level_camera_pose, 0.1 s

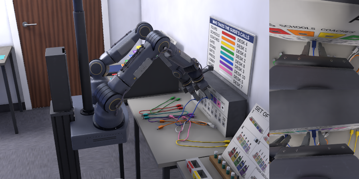R 387 778 1641, 50 86 11, 22 0 -98, 28. L 352 864 1797, 49 86 12, 22 0 -98, 28. Base. Camera 938, -1 40 91, 100 3 0
R597694660550586511522500402028 L588716699549586512522500402028 B500500500

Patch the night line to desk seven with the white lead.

R596693660 L587715699
